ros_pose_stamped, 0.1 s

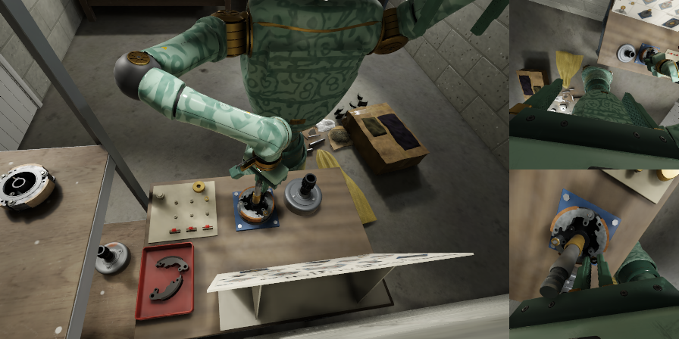R 439 -181 923, 0 0 -100, -79 -62 0, 13. L 374 139 1322, 3 -1 -100, 0 -100 1, 110. Base. Camera 781 -286 1527, -55 12 -83, 14 99 6
right_pose: {position: {x: 0.4388, y: -0.1815, z: 0.9226}, orientation: {x: -0.899, y: 0.438, z: 0.000, w: 0.001}}
right_gripper: {position: 0.0127}
left_pose: {position: {x: 0.3737, y: 0.1387, z: 1.3217}, orientation: {x: 1.000, y: 0.002, z: 0.013, w: 0.004}}
left_gripper: {position: 0.1100}
base: {forward: 0.0000, left: 0.0000, turn_left: 0.000}

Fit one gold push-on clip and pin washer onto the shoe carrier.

right_pose: {position: {x: 0.4384, y: -0.1795, z: 0.9151}, orientation: {x: -0.899, y: 0.438, z: 0.000, w: 0.000}}
right_gripper: {position: 0.0000}
